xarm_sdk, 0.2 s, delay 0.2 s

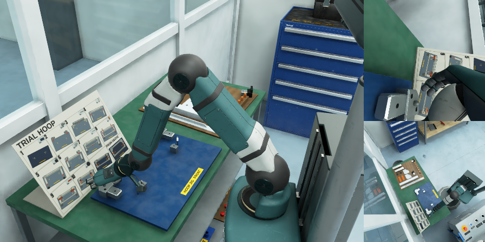R 595 -108 885, 29 -53 -80, 88 48 0, 66, tips 15 6 124, 22 88 125, 4 88 125. Base. Camera 146 714 1746, 17 -82 -55, -98 -21 1
arm.set_servo_cartesian([594.6, -108.1, 885.1, 179.8, 37.1, 118.8])
arm.set_gripper_position(589)
arm.move_thumb(15.0, 6.3, 124.1)
arm.move_index(21.6, 87.9, 125.4)
arm.move_middle(4.3, 87.7, 125.0)
base.move(0.0, 0.0, 0.0)

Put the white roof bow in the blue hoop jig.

arm.set_servo_cartesian([586.7, -126.8, 914.5, 176.7, 34.5, 111.7])
arm.set_gripper_position(477)
arm.move_thumb(15.0, 13.7, 124.1)
arm.move_index(21.5, 80.7, 125.4)
arm.move_middle(4.3, 80.6, 125.0)
